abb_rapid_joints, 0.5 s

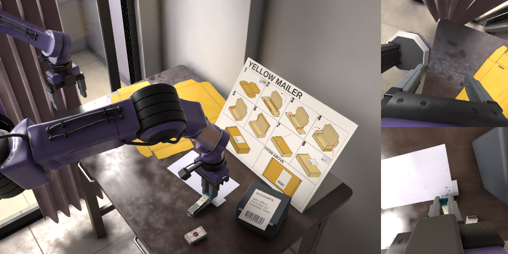R joints 110 31 19 82 -38 -44 33, 534 -330 39, 0 0 -100, -2 -100 0, 18. L joints 93 61 71 122 -71 -90 -1, 412 214 141, 0 0 -100, 100 0 0, 91. Torso joints 775. Base. Camera -12 -823 957, 51 54 -67, 73 -69 0
T_ROB_R: MoveAbsJ [109.6,30.6,19.3,82.4,-38.5,-44.3,33.1], vmax, fine, tool0;
T_ROB_R: g_MoveTo 17.7;
T_ROB_L: MoveAbsJ [92.6,60.8,71.2,122.3,-71.4,-89.9,-1.0], vmax, fine, tool0;
T_ROB_L: g_MoveTo 90.5;
Set_torso [774.7];
Set_base [0.0,0.0,0.0];

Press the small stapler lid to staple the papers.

T_ROB_R: MoveAbsJ [107.6,31.1,20.6,78.9,-35.6,-48.5,31.2], vmax, fine, tool0;
T_ROB_R: g_MoveTo 0.2;
T_ROB_L: MoveAbsJ [92.6,60.7,71.2,122.2,-71.4,-89.9,-1.0], vmax, fine, tool0;
Set_base [0.2,0.0,0.0];
